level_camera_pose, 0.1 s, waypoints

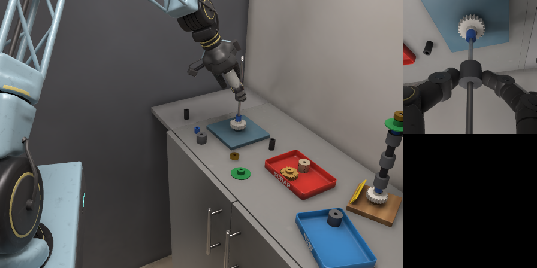R 117 559 1146, 47 88 10, -20 -1 98, 25, tips 0 -24 176, 30 94 176, 0 24 178, -30 94 176. Camera 1514, 0 53 85, 100 -1 0
R529640536547588510480499598025t500500500i500500500m500500500r500500500

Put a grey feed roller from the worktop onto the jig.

R529653536548587511479500598010t500507498m500488496
